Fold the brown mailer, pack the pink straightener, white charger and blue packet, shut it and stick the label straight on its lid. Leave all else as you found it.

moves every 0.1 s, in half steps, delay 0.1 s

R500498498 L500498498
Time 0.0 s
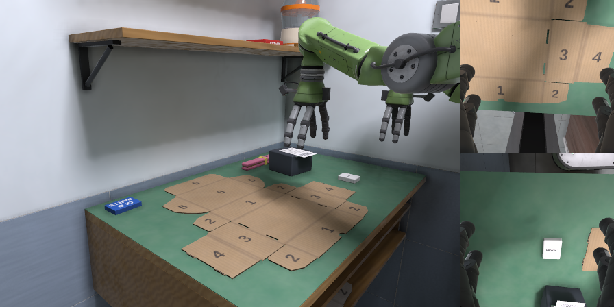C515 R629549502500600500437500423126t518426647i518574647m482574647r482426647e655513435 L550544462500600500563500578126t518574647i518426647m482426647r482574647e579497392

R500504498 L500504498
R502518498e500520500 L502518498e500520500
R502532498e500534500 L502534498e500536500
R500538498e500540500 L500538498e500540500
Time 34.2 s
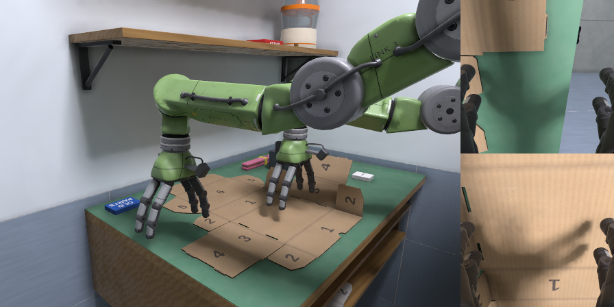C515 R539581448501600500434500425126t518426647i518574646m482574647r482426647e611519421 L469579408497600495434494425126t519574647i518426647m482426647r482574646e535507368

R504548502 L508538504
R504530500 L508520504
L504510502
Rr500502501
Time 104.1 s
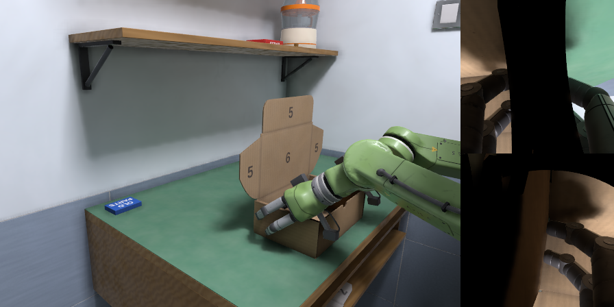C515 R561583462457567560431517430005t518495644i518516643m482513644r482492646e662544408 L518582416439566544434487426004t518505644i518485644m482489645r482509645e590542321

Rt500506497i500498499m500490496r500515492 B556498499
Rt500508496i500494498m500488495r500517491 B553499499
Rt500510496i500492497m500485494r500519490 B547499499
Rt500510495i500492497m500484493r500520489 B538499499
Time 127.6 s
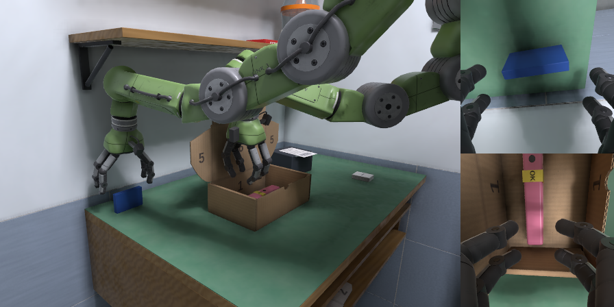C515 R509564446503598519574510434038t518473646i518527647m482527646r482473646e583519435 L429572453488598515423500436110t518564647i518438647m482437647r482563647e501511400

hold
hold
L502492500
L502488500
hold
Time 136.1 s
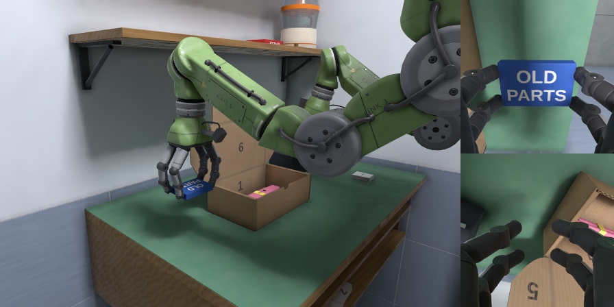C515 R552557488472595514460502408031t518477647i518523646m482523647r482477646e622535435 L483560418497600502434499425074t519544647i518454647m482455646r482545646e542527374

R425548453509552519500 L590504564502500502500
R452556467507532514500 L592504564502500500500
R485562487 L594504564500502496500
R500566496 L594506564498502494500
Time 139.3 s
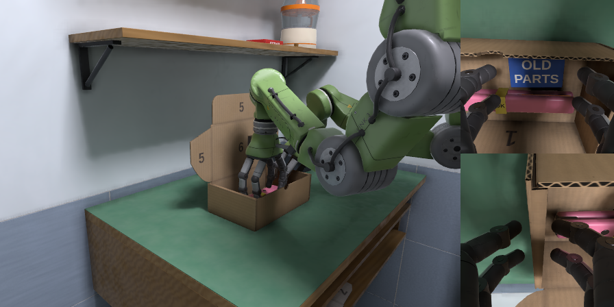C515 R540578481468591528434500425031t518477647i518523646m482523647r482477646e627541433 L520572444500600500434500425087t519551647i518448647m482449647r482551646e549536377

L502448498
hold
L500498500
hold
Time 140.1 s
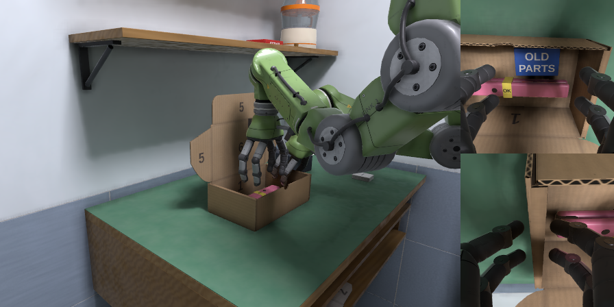C515 R540578482469591528434500425025t518480647i518520647m482520647r482479646e627541433 L520563444500600500434500425088t519552647i518448647m482448647r482552646e549528378

Rt500505500i500495500m500495500r500504500
Rt500505500i500495500m500495500r500504500
Rt500505500i500495500m500495500r500504500
Rt500505500i500495500m500495500r500504500
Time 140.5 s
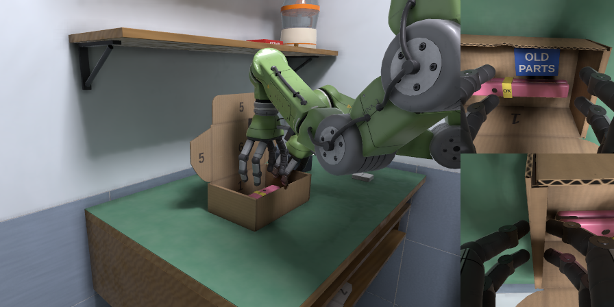C515 R540578482469591528434500425013t518486647i518515647m482514647r482484646e627541433 L520563444500600500434500425088t519552647i518448647m482448647r482552646e549528378

R500500500t500505500i500495500m500495500r500504500
R494500506t500505500i500499500m500499500r500504500
R485498515t500500499r500504500
R474498526t500500499r500504500
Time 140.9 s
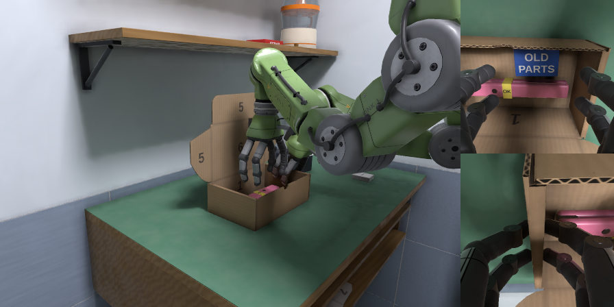C515 R539578483469591528434500425007t518490647i518513647m482512647r482488646e626541433 L520563444500600500434500425088t519552647i518448647m482448647r482552646e549528378

R466500536r500505500
R462500540r500505500
R462498538t500504498i500495498m500492497r500503498
R464498536t500510496i500486494m500482493r500510495
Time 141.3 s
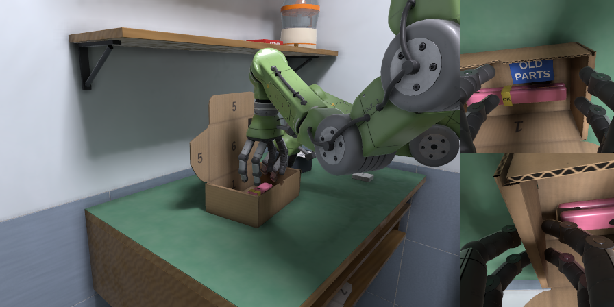C515 R531578490469591528434500425009t518488647i518513647m482515648r482492647e618541437 L520563444500600500434500425088t519552647i518448647m482448647r482552646e549528378

R464498536t500516492i500479489m500473487r500517490
R472498530t500518491i500480490m500472486r500518490
R479498521i500483491
R491498509i500482491m500474487
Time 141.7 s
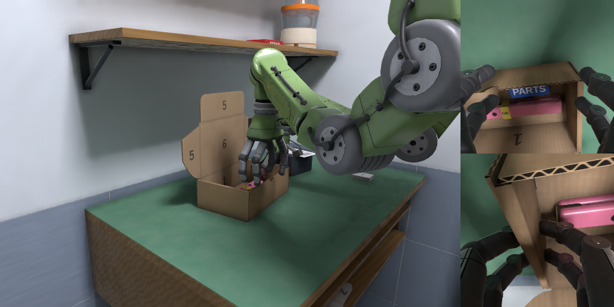C515 R525578497469591528434500425004t518488646i518508645m482513647r482493645e610540442 L520563444500600500434500425088t519552647i518448647m482448647r482552646e549528378

Rt501517492
hold
hold
B499499500
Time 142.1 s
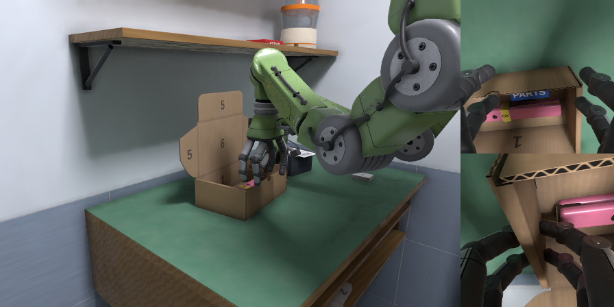C515 R524578498469591528434500425004t519488646i518508645m482513647r482493645e608540443 L520563444500600500434500425088t519552647i518448647m482448647r482552646e549528378

B494495500
B484487500
B472477500
B463468500
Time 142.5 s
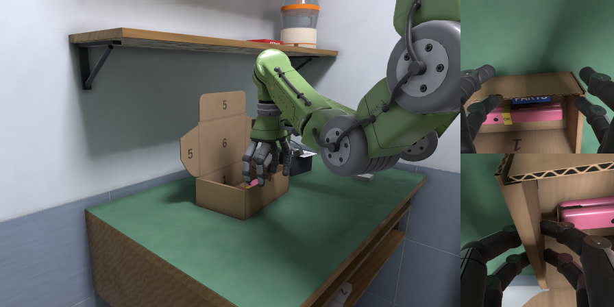C515 R528578498469591528434501425004t519489646i518509645m482512647r482492646e612540443 L524564444501600500434501425088t519552647i518448647m482448647r482552646e552528378

Ri500480490r500520490 B457463500
B454461500
Rt499513493m500478488r500522489 B455462500
B460466500
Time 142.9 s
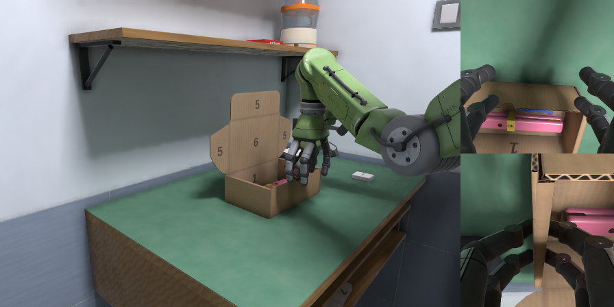C515 R554578497468591528433500425004t519491645i518511646m482510647r482490646e635540442 L551563443500600500434500425088t519552647i518448647m482448647r482552646e575528377

B468473501
B478481501
B489491500
R494500500
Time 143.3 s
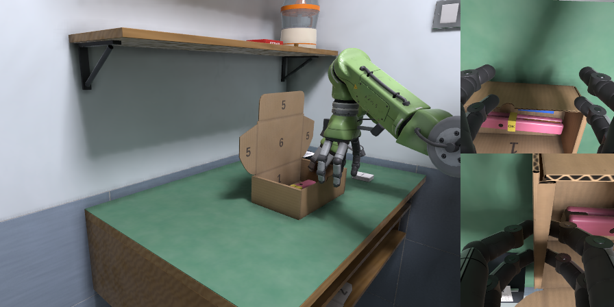C515 R571578497468591528434500425004t519491645i518511646m482510647r482491646e653540442 L567563442500600500434500425088t519552647i518448647m482448647r482552646e594528377

Rt499513494i500477489
hold
hold
hold
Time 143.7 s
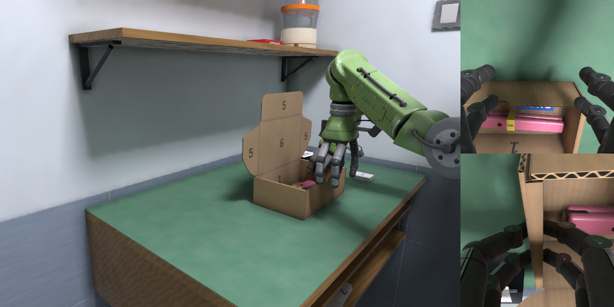C515 R569578497469591528434500425004t518490646i518510645m482511647r482491646e654540442 L565564442501600500434500425088t519552647i518448647m482448647r482552646e595528377

hold
hold
hold
hold
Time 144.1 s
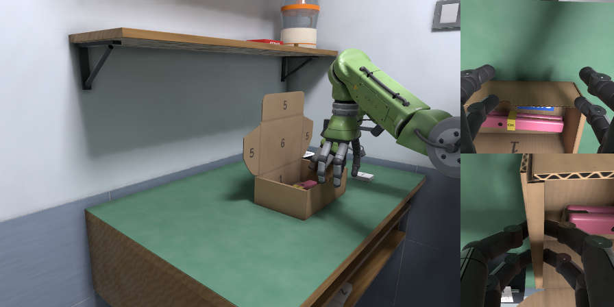C515 R570578497469591528434500425004t518490646i518510646m482511647r482491646e654540442 L566563442500600500434500425088t519552647i518448647m482448647r482552646e595528376

hold
R502500498500500500500t500509496i500485494m500485493r500514494e500502500 L457488485500528506500t500495500i500503499m500504500r500495500e494480496
Rt500502499i500496499m500496499r500504499e500504500 L410478472501556512500t500489500i500508499m500509500r500490500e489462491
Rt500499500i500501500m500501500r500499500e500504500 L390474465501568516500t500488500i500511500m500512500r500487500e485462489
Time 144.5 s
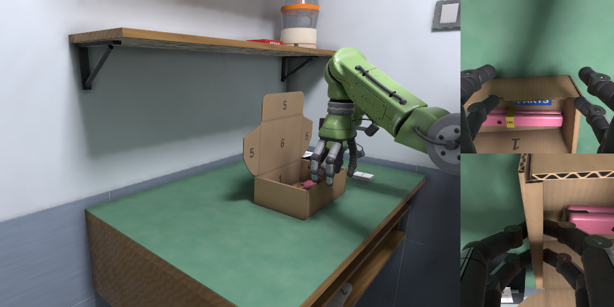C515 R570578497469591528434500425004t518490646i518510646m482511647r482491646e654540442 L560562441498600500424498435084t519549647i518449647m482449647r482550646e594527376

R502494498t500499500i500501500m500501500r500499500 L387474463503570516500i500512500m500512500r500488500
R502472498t500498500i500502500m500502500r500498500 L387474463505570516500t500496500i500512500m500512500r500488500
R506446498t500498499i500502499m500502499r500498499 L388474465507570516500t500497500i500512500m500512500r500488500
R514428495500502500500t500493500i500507500m500507499r500493500 L387474463509570515500t500493500i500512500m500512500r500488500
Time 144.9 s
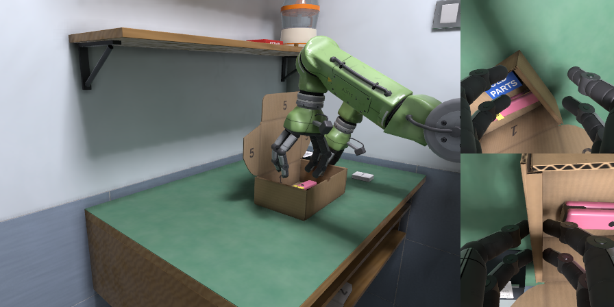C515 R570573497469591528434500425010t518487646i518513646m482514647r482488646e653540442 L533556433489599508402490486058t519539647i518464646m482465647r482534646e589521374

R526426494498508498500t500488500i500512500m500512499r500487500 L390472467511570515500t500488500i500511500m500506500r500495500
R548452505492536495500t500483501i500517501m500516500r500483501 L395468486513570513500t500488500i500505500m500505500r500495500
R571484520485566489500t500482500i500519500m500518500r500481500 L401464512513570511500t500495500i500504500m500504500r500497500
R582500527481582487500t500482500i500520500m500519500r500481500 L408458542513568509500t500498500i500503500
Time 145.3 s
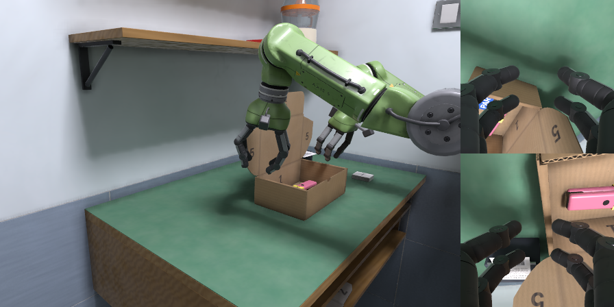C515 R578563497476593529422499438037t518473647i518526647m482526647r482475647e653539443 L513551430488597521406482529038t519527647i518473647m482472647r482527646e582518375

R582504531477586489500t500482500i500520500m500519500r500480500 L420456559515564509500t500495498i500509498m500509498r500492498
R580510537475586492500t500482500i500519500m500519500r500481500 L451468543510542505500t500497499i500502499m500502499r500498499
R579516543476586496500i500512500r500486500 Lt500499500i500499500m500499500r500501500
R577522547476586499500 L502494500r500503501
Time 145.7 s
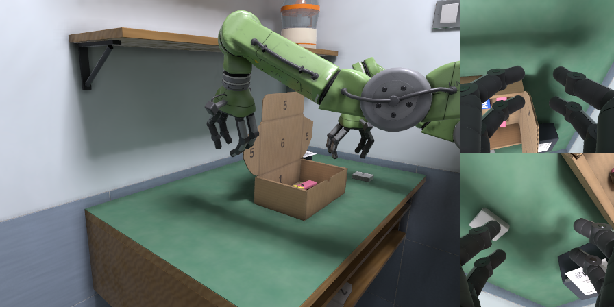C515 R595564504498598521400499494082t518451647i518549647m482548647r482452647e651536446 L499544440495595532423476560029t519524646i518479645m482478646r482522645e566511382

R575526549476586503500
R571526552478584507500i500501500
R565526550480578507500
R542516531488548505500
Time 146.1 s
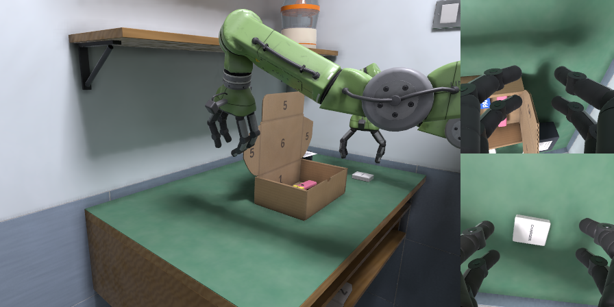C515 R610570514501600503416499554089t518447647i518552647m482552647r482447647e652535454 L500544439494595532423475559033t519525647i518476646m482475646r482525646e566511382

R517504509496518502500
R504498498502502500500
hold
hold
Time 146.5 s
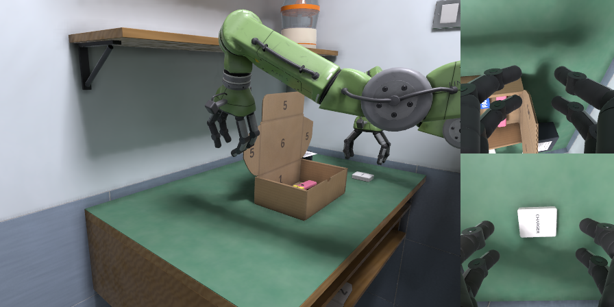C515 R614572517500600500425500566089t518447647i518553647m482553647r482447647e653536456 L500544440494595532423475559033t519525647i518476646m482475646r482525646e566511382

hold
hold
L500500500
hold
L500500498
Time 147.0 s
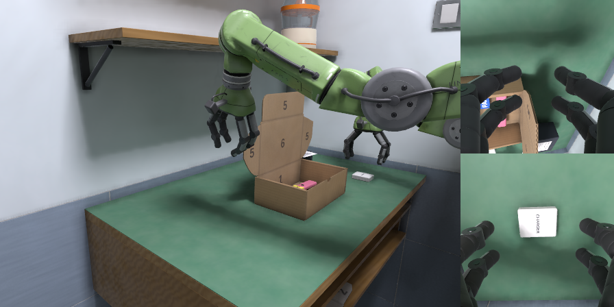C515 R614572517500600500425500566089t518447647i518553647m482553647r482447647e653536456 L499544440494595532423475559033t519525647i518476646m482475646r482525646e565511382

hold
hold
hold
R502520500t500506500i500495500m500495500r500505500
R502542502
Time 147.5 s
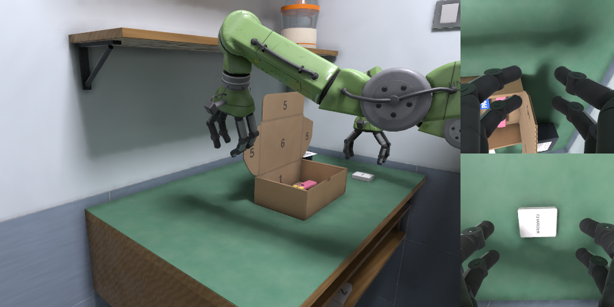C515 R614572517500600500425500566089t518447647i518553647m482552647r482447647e653536456 L499544440494595532423475559033t519525647i518476646m482475646r482525646e565511382

R502552502m500495500
R502550502500498502500i500495500m500495500r500505500
R502544500i500495500m500495500r500505500
R502534498t500501500i500495500m500495500r500505500
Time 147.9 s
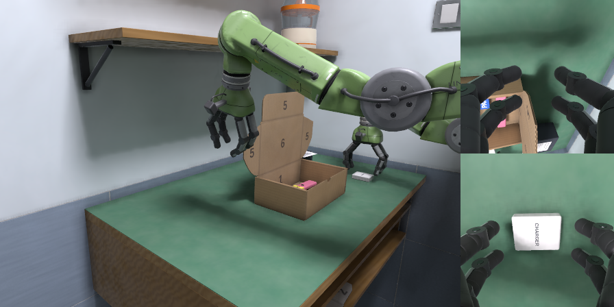C515 R614583517500600499424500565078t518453647i518547647m482546647r482453647e654539455 L499544440494595532423475559033t519525647i518476646m482475646r482525646e565511382

R502522498t500502500i500495500m500495500r500505500
R502514498t500503500i500495500m500495500r500505500
Rt500504500i500495500m500495500r500505500
Rt500505500i500495500m500495500r500505500
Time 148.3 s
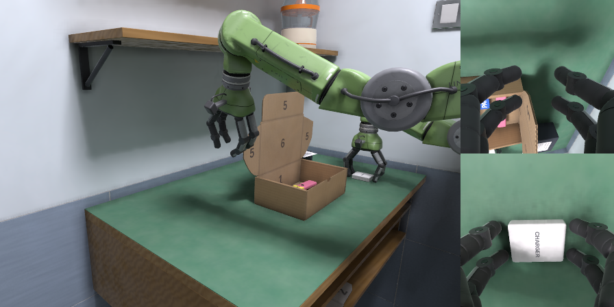C515 R614588517500600500424500565070t518455647i518541647m482541647r482459647e655540454 L499544440494595532423475559033t519525647i518476646m482475646r482525646e565511382

Rt500505500i500495500m500495500r500505500
Rt500505500i500495500m500495500r500505500
Rt500505500i500495500m500495500r500505500
R500496500t500505500i500499500m500500499r500500499
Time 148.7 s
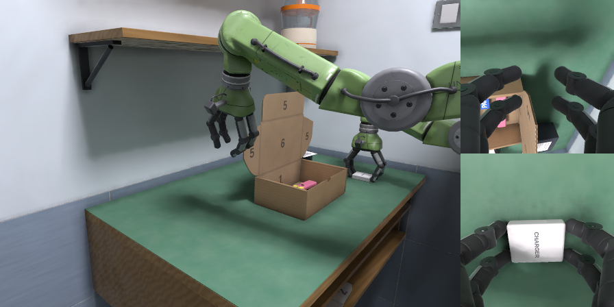C515 R614588517500600500424500565058t518462647i518536647m482536647r482463647e655540453 L499544440494595532423475559033t519525647i518476646m482475646r482525646e565511382

R500478500t500501500m500501500
R500454500t500503500i500493499m500493499r500507499
R502432498500500498500t500507499i500486498m500486498r500513499
R502424498t500511498i500482496m500482496r500517497
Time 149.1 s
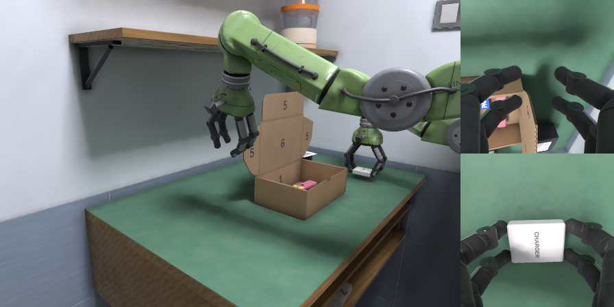C515 R614579517500600500424500565056t518463647i518535647m482535646r482463646e654539455 L499544440494595532423475559033t519525647i518476646m482475646r482525646e565511382

R500448498500500500500m500484497r500517497
R500480500
R502496498i500485497
R502498500
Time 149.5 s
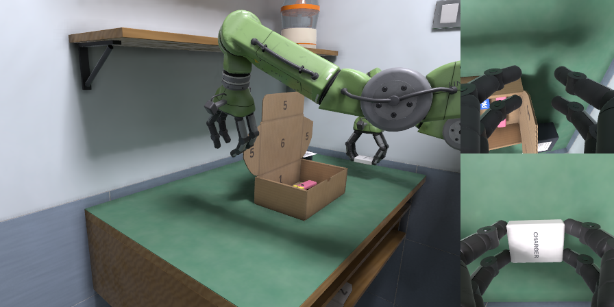C515 R614573517500600500424500565055t518463647i518534646m482534646r482463646e653537456 L499544440494595532423475559033t519525647i518476646m482475646r482525646e565511382

R496496496500496500500
R470482476500472500500
R443466453500446500500
R428458444500434500500
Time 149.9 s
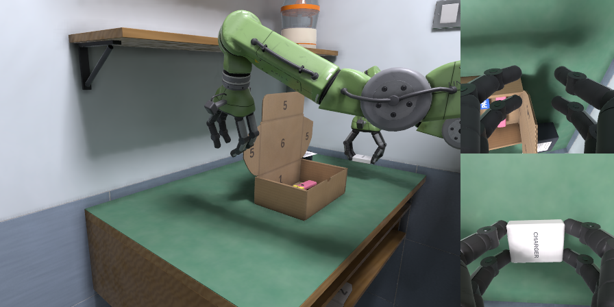C515 R608569513500600500413500549055t518463647i518534646m482534646r482463646e651534455 L499544440494595532423475559033t519525647i518476646m482475646r482525646e565511382

R426458442500432500500
R426466440500432500500
R428474438500432500500
R430484434498432502500
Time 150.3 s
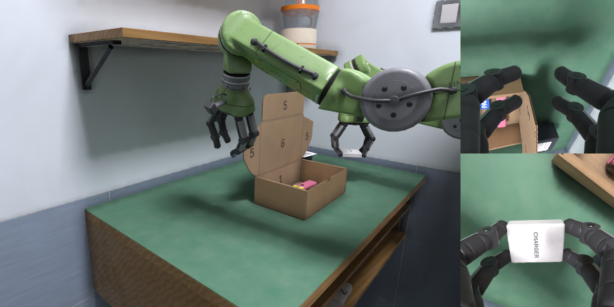C515 R592562500501600501400501500055t518463647i518534646m482534646r482463646e646527453 L499544440494595532423475559033t519525647i518476646m482475646r482525646e565511382

R431494428498432502500
R431500426498432502500
R433502426500434500500
R433500426500432500500
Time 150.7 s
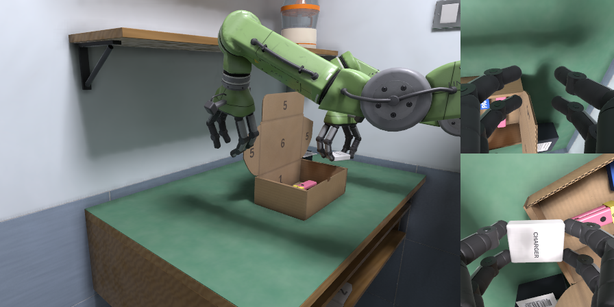C515 R579562487501600500410501457055t518463647i518534646m482534646r482463646e642526450 L499544440494595532423475559033t519525647i518476646m482475646r482525646e565511382

R436504430498436502500
R455528451498456502500
R478552473500476502500
R495566490
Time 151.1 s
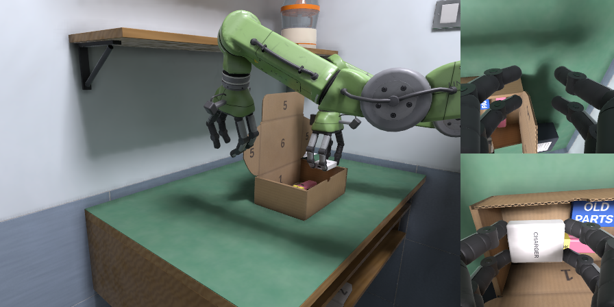C515 R567566474501600500433501426055t518463647i518534646m482534646r482463646e635526447 L499544439494595532423475559033t519525647i518476646m482475646r482525646e565511382

R502570500
R502566502
R502560502
R504546500500500502500
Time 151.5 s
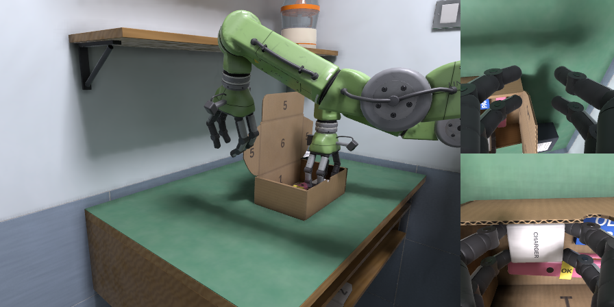C515 R566581474501600500434500424055t518463647i518534646m482534646r482463646e636532446 L499544440494595532423475559033t519525647i518476646m482475646r482525646e565511382

R504530500
R502512500
R502502500
hold
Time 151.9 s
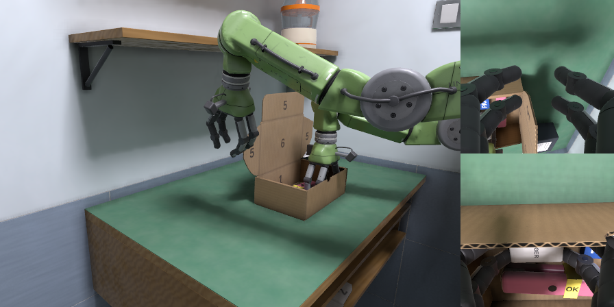C515 R566587474500600500435500424055t518463647i518534646m482534646r482463646e638534446 L499544440494595532423475559033t519525647i518476646m482475646r482525646e565511382

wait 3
R504498502
hold
Re498468502
hold
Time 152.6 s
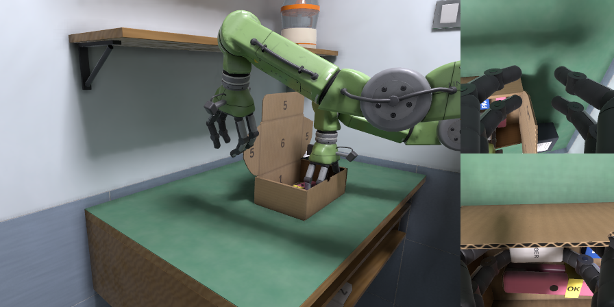C515 R566587474500600500434500424055t518463647i518534646m482534646r482463646e638534446 L499544440494595532423475559033t519525647i518476646m482475646r482525646e565511382

hold
R502500500t500505499i500492499m500492499r500509499
Rt500499500i500499500m500499500r500501500
R502498500i500501500m500501500r500499500
R502492500t500498500i500502500m500502500r500498500
R502476500t500498500i500502500m500502500r500498500
R502458500t500497500i500503500m500503500r500497500
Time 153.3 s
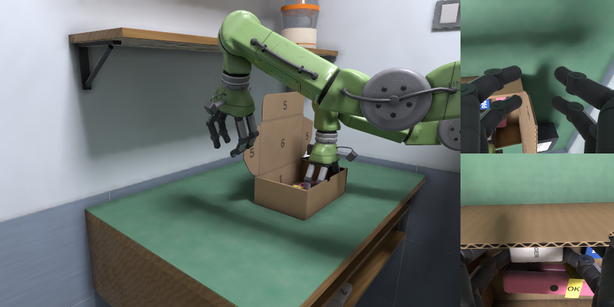C515 R566586474500600500434500424059t518461647i518536647m482536646r482462646e638534446 L499544440494595532423475559033t519525647i518476646m482475646r482525646e565511382

R502438498t500497500i500506500m500505500r500496500
R502422498i500505500r500498500
R500414500r500499500
R502420500
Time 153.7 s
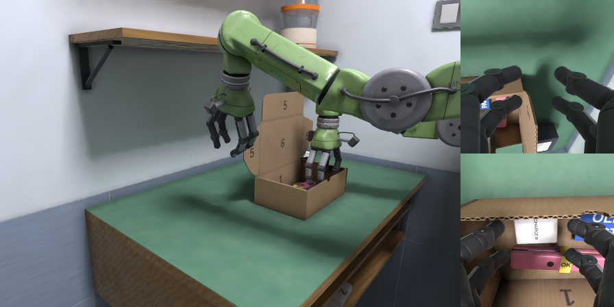C515 R566574474499600500434500424067t518458647i518541647m482540646r482458647e636531446 L499544440494595532423475559033t519525647i518476646m482475646r482525646e565511382

R502450500
hold
R502498500
hold
